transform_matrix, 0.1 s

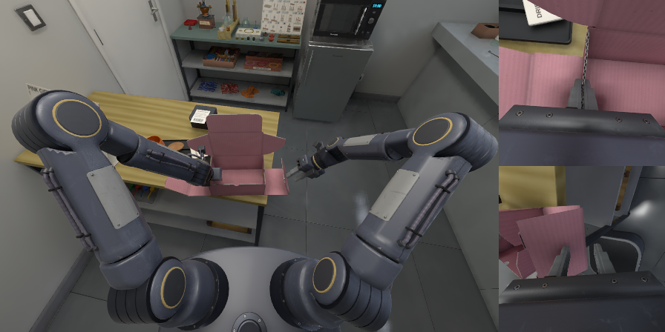R 471 -188 38, -1 60 -80, 0 -80 -60, 40. L 472 158 49, 50 0 -87, 1 -100 1, 2. Base. Head 0 54. Camera 46 -2 716, 58 0 -81, 0 -100 0
right matrix: 1.000 0.002 -0.010 0.471 0.008 -0.803 0.595 -0.188 -0.006 -0.595 -0.803 0.038; gripper: 0.040
left matrix: 0.869 0.008 0.496 0.472 0.010 -1.000 -0.001 0.158 0.495 0.006 -0.869 0.049; gripper: 0.002
base: 0.000 0.000 0.000
head: -0.001 0.949

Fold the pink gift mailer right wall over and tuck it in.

right matrix: 1.000 0.002 -0.010 0.471 0.009 -0.593 0.805 -0.163 -0.004 -0.805 -0.593 0.055
left matrix: 0.865 0.007 0.502 0.471 0.008 -1.000 0.000 0.158 0.502 0.004 -0.865 0.048; gripper: 0.000
head: -0.002 0.947
